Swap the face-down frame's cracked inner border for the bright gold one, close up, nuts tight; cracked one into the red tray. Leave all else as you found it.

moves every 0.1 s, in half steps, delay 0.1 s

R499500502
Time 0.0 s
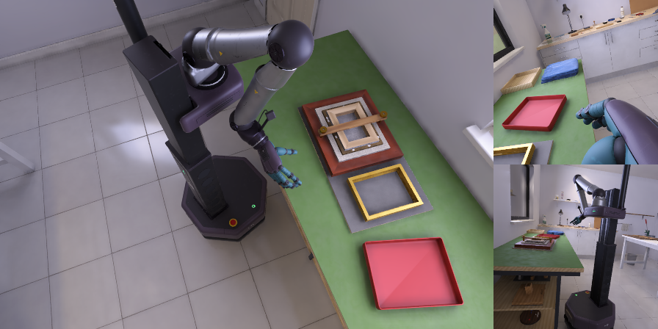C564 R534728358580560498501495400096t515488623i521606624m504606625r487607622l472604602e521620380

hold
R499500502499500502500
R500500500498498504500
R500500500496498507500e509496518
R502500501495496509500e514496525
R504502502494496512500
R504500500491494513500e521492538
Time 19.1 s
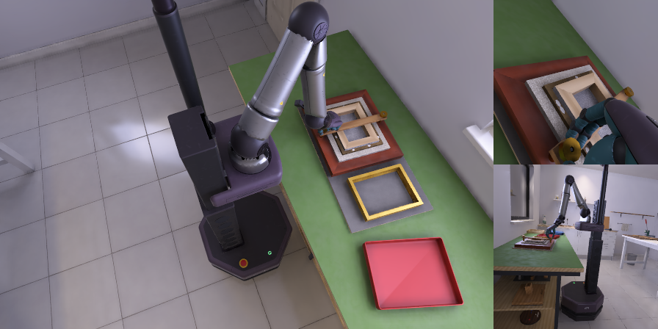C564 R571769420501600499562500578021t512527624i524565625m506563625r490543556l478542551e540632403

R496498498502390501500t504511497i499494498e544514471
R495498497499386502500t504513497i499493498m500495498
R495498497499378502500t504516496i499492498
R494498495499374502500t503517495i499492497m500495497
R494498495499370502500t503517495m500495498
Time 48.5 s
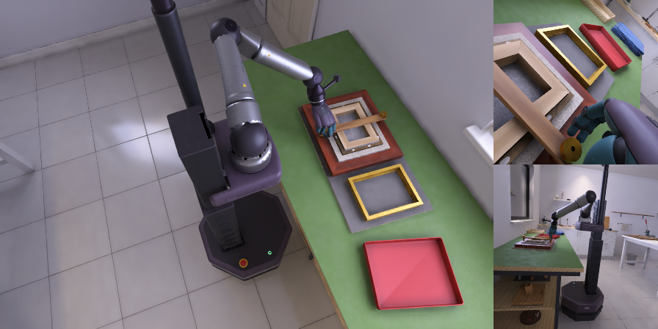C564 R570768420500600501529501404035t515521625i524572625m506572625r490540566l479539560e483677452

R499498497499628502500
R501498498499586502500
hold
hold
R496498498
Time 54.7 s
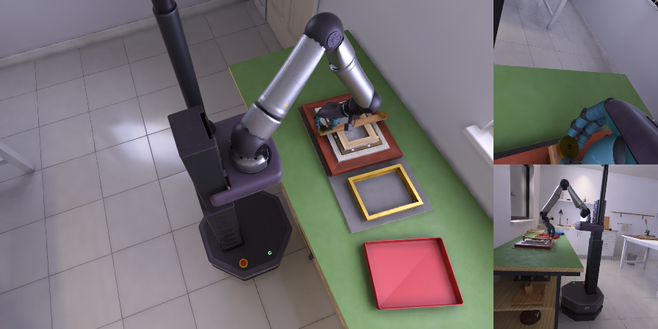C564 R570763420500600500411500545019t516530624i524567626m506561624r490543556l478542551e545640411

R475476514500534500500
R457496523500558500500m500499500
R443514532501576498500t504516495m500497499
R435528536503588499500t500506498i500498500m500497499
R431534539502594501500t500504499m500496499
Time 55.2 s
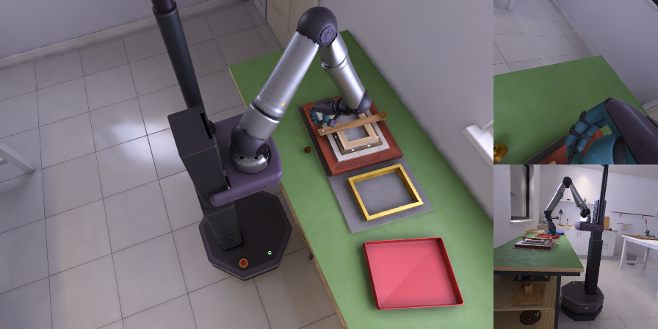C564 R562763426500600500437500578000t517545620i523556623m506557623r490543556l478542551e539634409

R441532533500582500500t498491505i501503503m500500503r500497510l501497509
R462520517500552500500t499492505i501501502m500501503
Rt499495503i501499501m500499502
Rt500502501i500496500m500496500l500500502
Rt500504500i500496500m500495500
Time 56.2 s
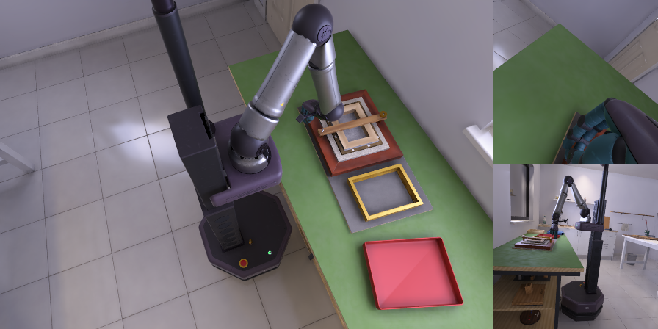C564 R554767431500600500470500595000t515544623i524552625m506551625r490540565l479539559e537633408

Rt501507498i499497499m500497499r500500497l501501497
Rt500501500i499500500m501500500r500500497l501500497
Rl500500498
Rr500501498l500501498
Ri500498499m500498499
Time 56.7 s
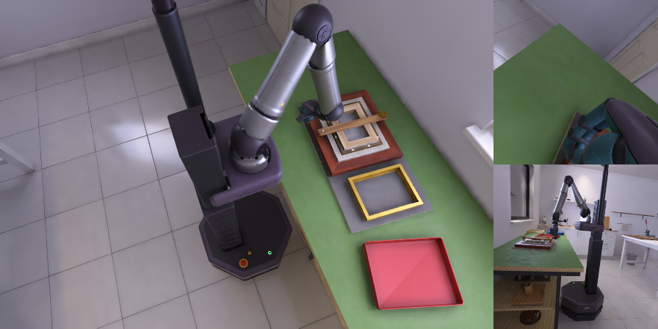C564 R554767431500600500470500595000t515544624i523553625m507552625r490541560l479540555e537633408

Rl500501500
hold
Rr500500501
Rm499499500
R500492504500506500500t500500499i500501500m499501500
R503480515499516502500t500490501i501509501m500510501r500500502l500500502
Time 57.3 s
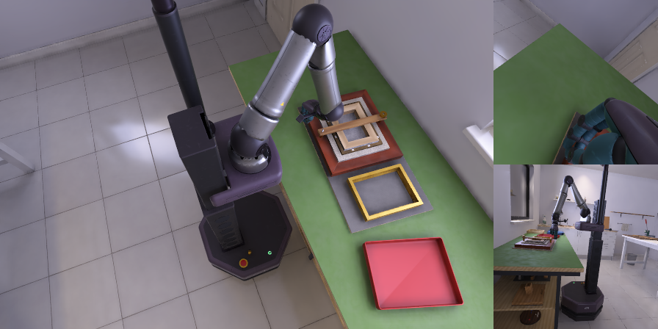C564 R554767431500600500470500595000t515543624i524553625m506552625r490541561l479541555e537632408

R506468523500534504500t500480501i500518501m501519501r500499505l500500503
R509464527499558506500t500477501i500519500m500520500r500499505
R508462529501580507500r500499503
R508464529500592509500l500500501
R507464526503596508500m500502500
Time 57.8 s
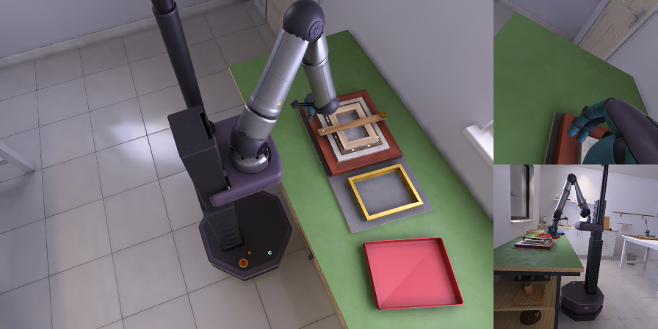C564 R556760438495600501514500599039t515520625i524574625m506574625r490540566l478540558e529626404

R508466524504598509500l500499501
R506466523504600509500e419476504
R506466523507600508500
R504468522508596506500l501499501
R503470520507588504500
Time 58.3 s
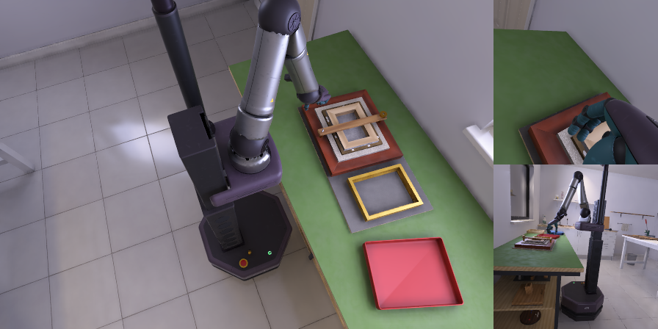C564 R558753444492599510577500564040t515519625i524574625m506574625r490540566l478539559e512621405

R504472518507582504500
R504474518505578503500
R503474520506576501500
R503474521507578499500
R503470524510584498500
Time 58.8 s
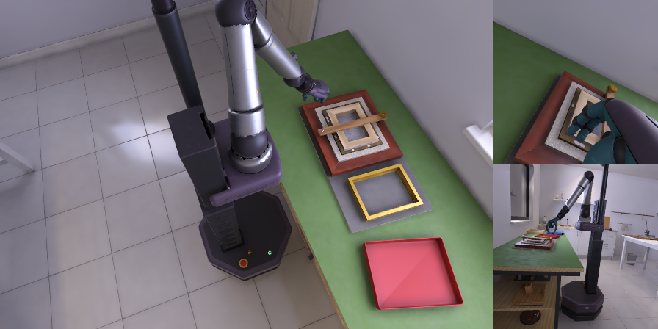C564 R559748448497598517600501509040t515519625i524574625m506574625r490540566l479539560e483627416

R503466529511592496500
R503462533510596494500e335656569
R502462535510596494500e380650560
R504464531509598491500e429636556
R506468528506598492500
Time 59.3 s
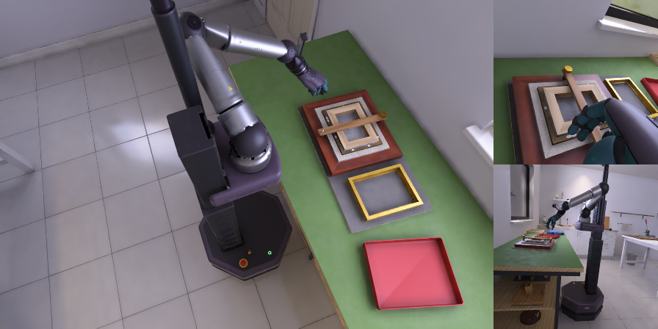C564 R560741454514597522582501442040t515519625i524574625m506574625r490540566l479539560e452655430

R506470528505600491500
R506472528503598490500
R508474529503596490500
R508486524500584491500
R507508517500562496500
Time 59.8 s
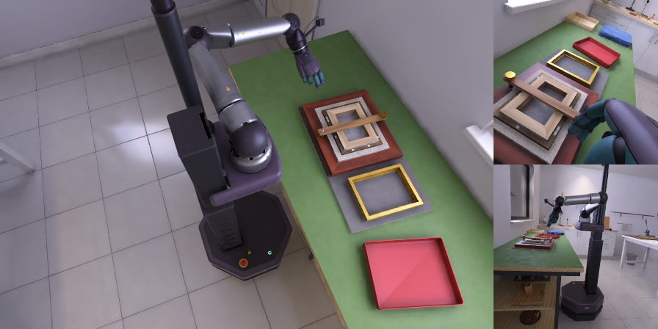C564 R562736461532594508524501403040t515519625i524574625m506574625r490540566l479539560e458673443

R505524507499536497500
hold
R501510498
R501502498500502500500
hold
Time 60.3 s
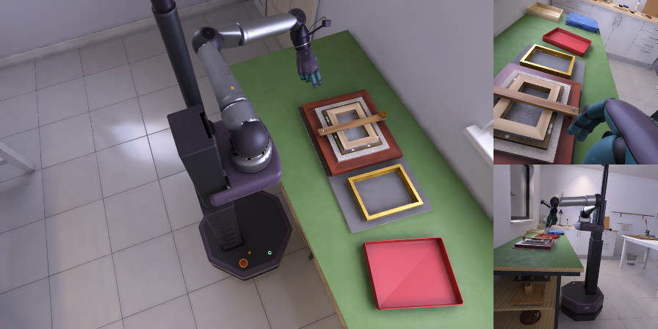C564 R562739462534594503508500400040t515519625i524574625m506574625r490540566l479539560e463677446

hold
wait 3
R502496496
hold
hold
R499498497
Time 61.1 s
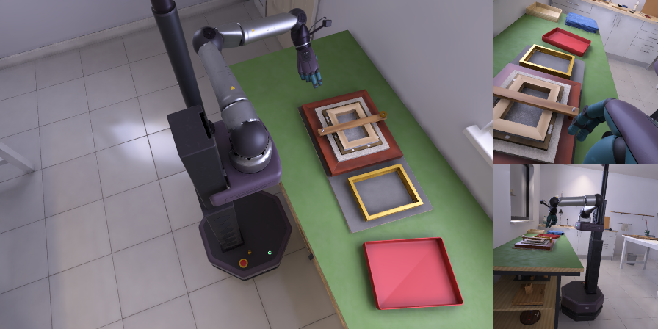C564 R563739462534594502508500400040t515519625i524574625m506574625r490540566l479539560e463677446

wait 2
B499500500
B494500500
B485500500
B476500500
B467500500
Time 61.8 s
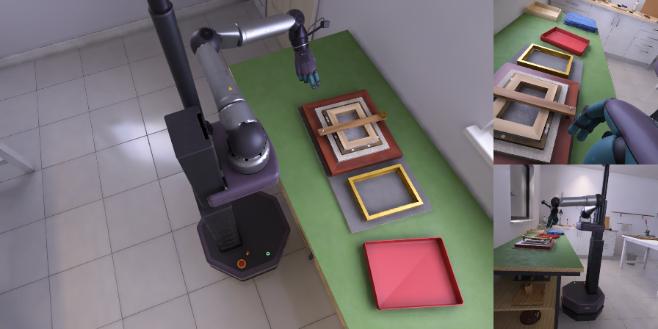C564 R558739460534594502508500400040t515519625i524574625m506574625r490540566l479539560e458677444

B460500500
B453500500
B447500500
B442500500
B437500500
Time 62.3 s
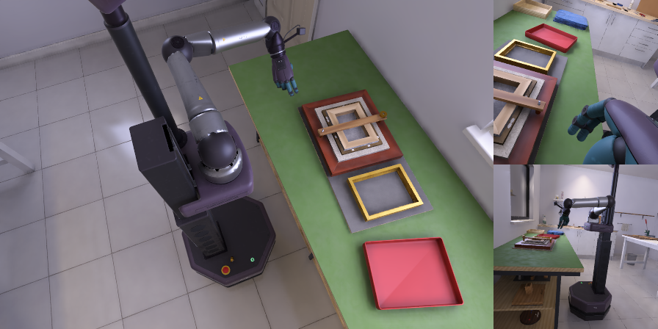C564 R533739450534594502508500400040t515519625i524574625m506574625r490540566l479539560e433677435

B434500499
B432500499
B430500500
B430500500
B431500500
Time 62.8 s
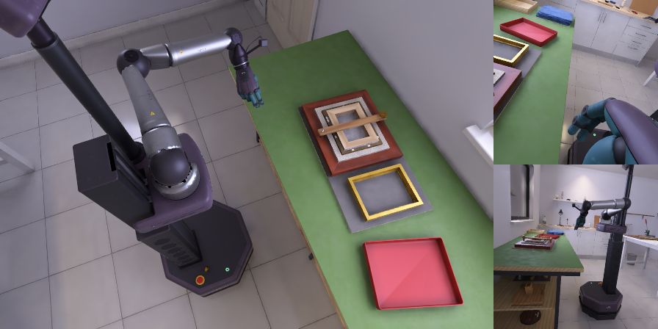C564 R498739437534594502507500400040t515519625i524574625m506574625r490540566l479539560e398677422

B434500500
B437500500
B441500500
B446500500
B452500500
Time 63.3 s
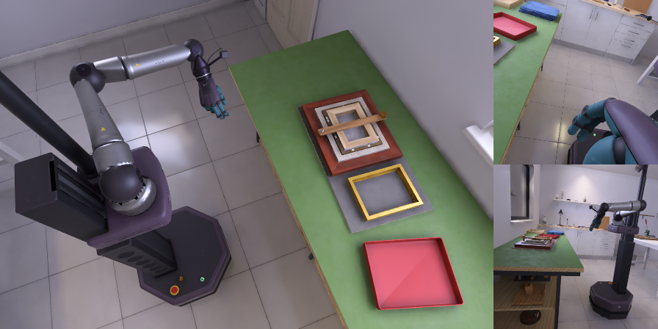C564 R466739425534594502507500400040t515519625i524574625m506574625r490540566l479539560e367677410

B459500500
B467500500
B475500499
B483500499
B492500500
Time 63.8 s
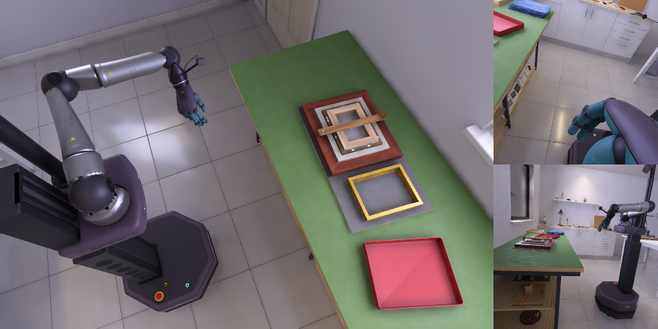C564 R450738419534594502507500400040t515519625i524574625m506574625r490540566l479539560e351677404

hold
hold
hold
hold
hold
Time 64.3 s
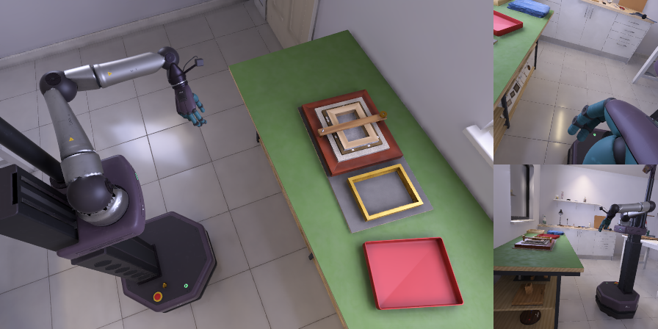C564 R450739419534594502507500400040t515519625i524574625m506574625r490540566l479539560e351677404

R516498481500504500500
R536498464501510503500
R560498443500516504500
R576500429500520504500
R589500417500524504500
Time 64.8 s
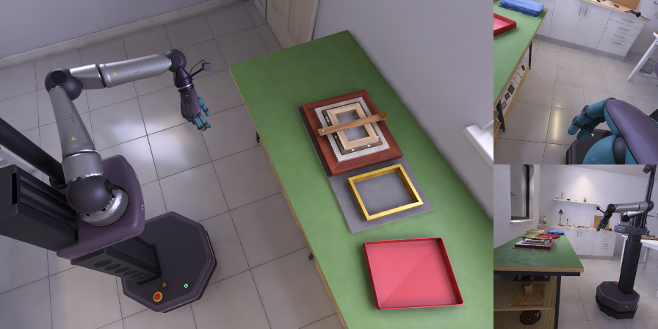C564 R459739411532595500500500400040t515519625i524574625m506574625r490540566l479539560e359676407

R597498410501526507500
R599498407501526507500e613502519
R600498405501526507500e616506514
R599498407502528505500
R599498407502528505500
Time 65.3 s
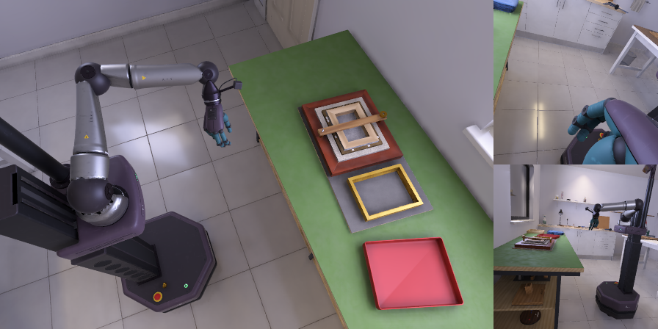C564 R480739392527596494480500402040t515519625i524574625m506574625r490540566l479539560e382676410

R596498403502528505500
R594500399502526505500
R588498397504528506500
R582498391504530506500e623510466
R574498385504530504500e622510459
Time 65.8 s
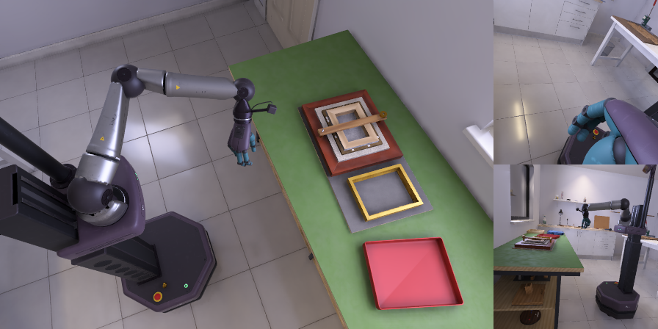C564 R500739371520598491459500409040t515519625i524574625m506574625r490540566l479539560e410677406

R564498378504532504500e614510452
R551498373504532504500e608508447
R540498368504532506500
R526500365505532507500
R513498363506532505500
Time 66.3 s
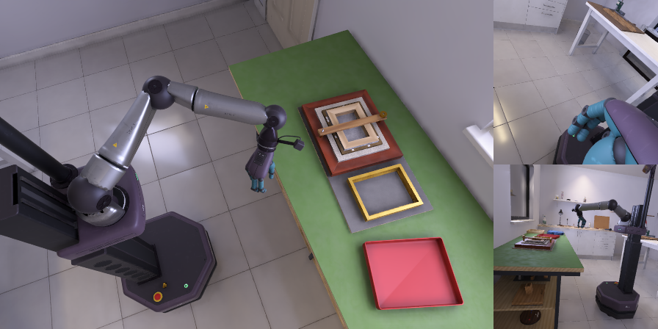C564 R511739344513599490439500421040t515519625i524574625m506574625r490540566l479539560e433678394

R500498363506532505500
R488498364504532504500
R477500365504532504500e559500440
R467500367504532504500e555502440
R457500368505530503500e547498443
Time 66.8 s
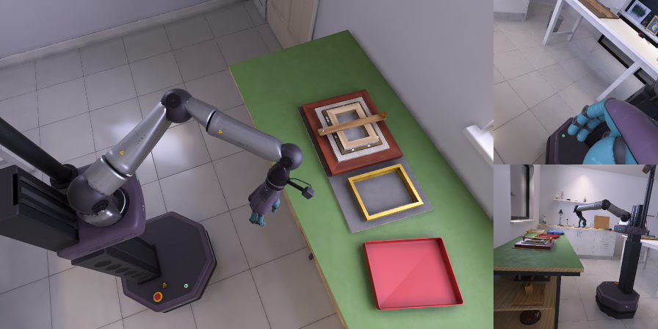C564 R508739315507599491422500438040t515519625i524574625m506574625r490540566l479539560e447677381

R451498372505528503500e543494441
R445498374505528503500e543494437
R443498374505528503500
R443500374505526503500
R440500375505526503500
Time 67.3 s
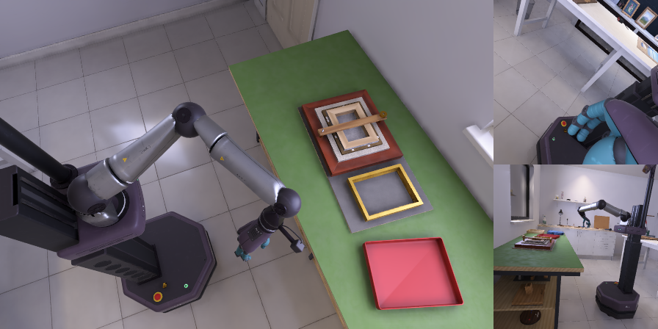C564 R497739288503600495410501456040t515519625i524574625m506574625r490540566l479539560e457675367

R440500375505526503500
R439498377505528503500
R442498381505526503500e537508404
R445498387505524503500
R453500402504522502500
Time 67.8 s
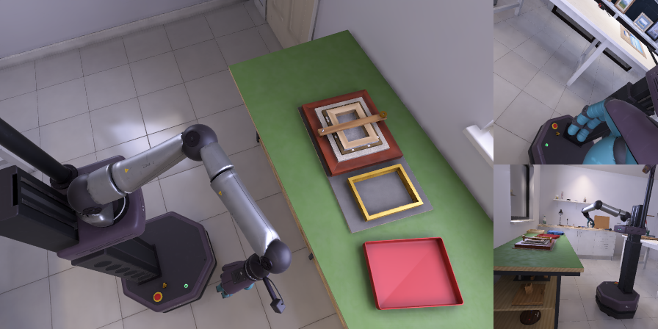C564 R484739262500600499403500474040t515519625i524574625m506574625r490540566l479539560e465675347

R463500423503518499500
R476500454
R488498480500504500500
hold
hold
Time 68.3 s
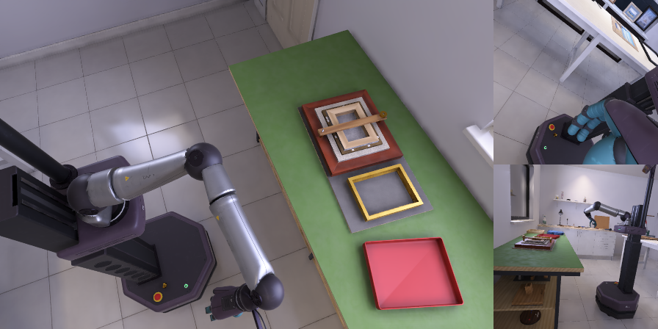C564 R480739252500600500402500482040t515519625i524574625m506574625r490540566l479539560e467675338

R496500500500500500500
hold
Ri500502501m500499500
R498498499t500493501i498510502m499490495
Rt500482501i495521501m499478480
Rt500474499i493526498m500472461
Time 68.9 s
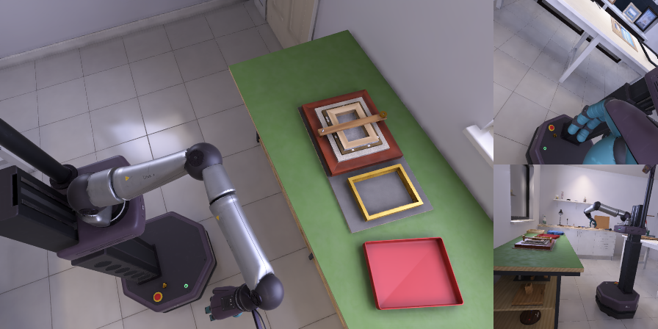C564 R479739252500600500402500482044t515515625i523581627m505568622r490540566l479539560e467675338

Rt500476497i494521496m501481457
Ri496511497m501493472
hold
Rm500500496
hold
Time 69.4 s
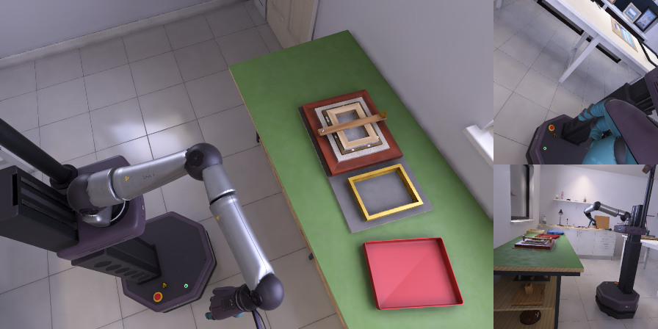C564 R479739251500600500402500482072t515488623i516606624m506544575r490540566l479539560e467675338

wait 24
R497500501
R497504501e500508500
R497512501e500514500
R497522501e500524500
R497530501e500534500
R497540501e500544500
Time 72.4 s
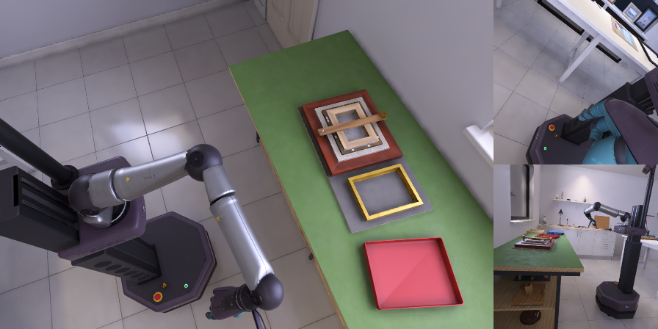C564 R479742252500600500402500482072t515488623i516606624m506544574r490540566l479539560e467679338

R497548501e500552500
R498556499e500558500
R498564499e503562499
R498564499e503558499
R497558501e503552499
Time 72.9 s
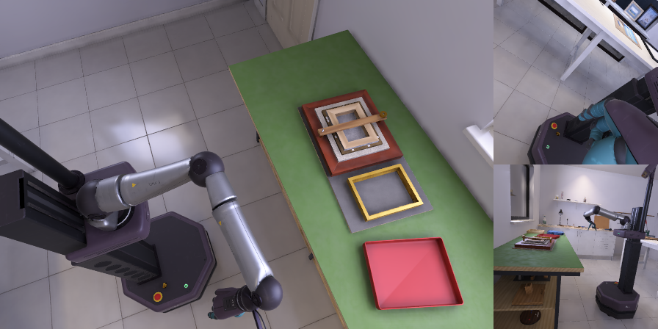C564 R479754252500600500402500482072t515488623i516606624m506544574r490540566l479539560e467691338

R497546501e500546500
R497544501e500548500
R499546502e500550500
R499548502e500550500
R498550499e500550500
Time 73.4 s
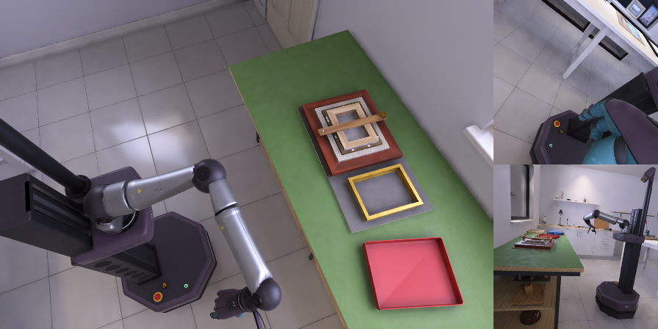C564 R479765252500600500402500482072t515488623i516606624m506544574r490540566l479539560e467701338

R498548499e501550498
R498548499e501550498
R497548501e500550500
R497548501e500550500
R497548501e500550500
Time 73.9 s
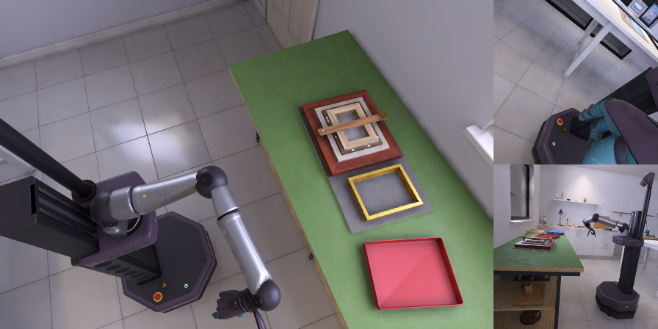C564 R479775252500600500402500482072t515488623i516606624m506544574r490540566l479539560e467712338

R497546501e500550500
R497550501e500552500
R498550499e500552500
R498550499e500552500
R498550499e501552498
